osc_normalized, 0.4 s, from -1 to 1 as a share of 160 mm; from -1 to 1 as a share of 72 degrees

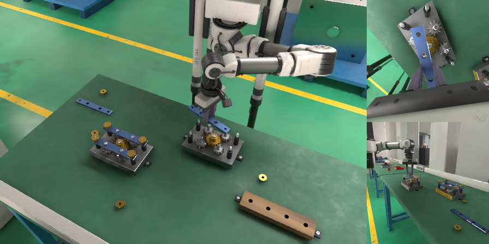R 545 10 128, 0 -1 -100, 90 -43 0, 26. Base. Camera 1276 162 887, -65 -22 -73, -31 95 -1

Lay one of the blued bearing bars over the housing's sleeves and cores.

[0.005, 0.189, -0.062, 0.004, 0.002, 0.179, 0.69, 0.000, 0.000, 0.000]
